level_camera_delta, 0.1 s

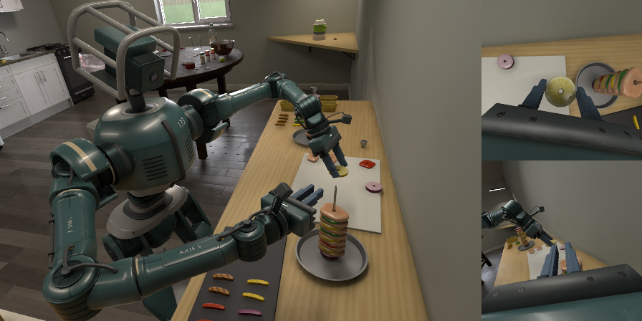R 130 420 565, 72 3 69, 69 1 -72, 14. L 257 508 794, 41 86 -29, -59 1 -81, 58. Base. Camera 704, -4 50 87, 100 9 0

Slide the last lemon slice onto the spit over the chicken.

R500501500500500500500 L477470460500515501499 B500500500
